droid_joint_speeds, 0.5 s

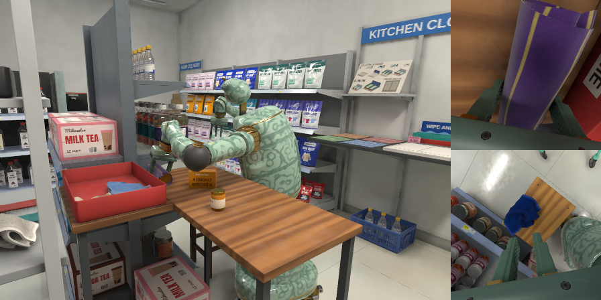R joints 158 94 -101 138 -143 161 65, 360 -397 111, 7 -11 -99, -100 -2 -7, 21. L joints 103 65 -71 127 114 -107 42, 536 261 28, 32 -8 -95, 77 61 21, 64. Torso joints 107. Base. Camera 123 1380 374, 10 -97 -20, -99 -11 2

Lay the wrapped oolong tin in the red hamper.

[0.00, 0.00, 0.00, 0.00, 0.00, 0.00, 0.00, 0.81, 0.00, 0.00, 0.00, 0.00, 0.01, 0.00, 0.00, 0.54, 0.000, 0.000, 0.000, 0.000]
